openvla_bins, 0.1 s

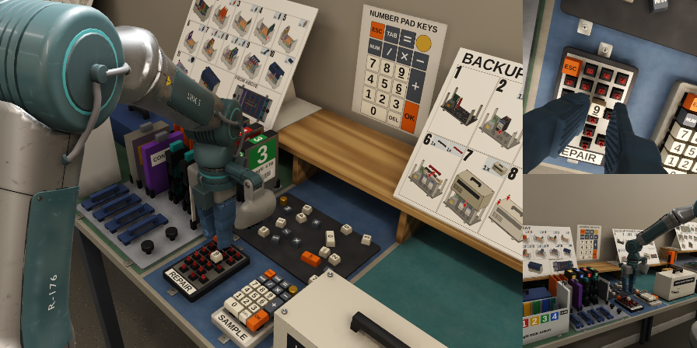R -71 122 924, 2 83 55, 70 38 -60, 20. Base. Camera 699, 0 -82 -57

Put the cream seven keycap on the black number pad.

145 131 124 127 128 127 57 128 128 128
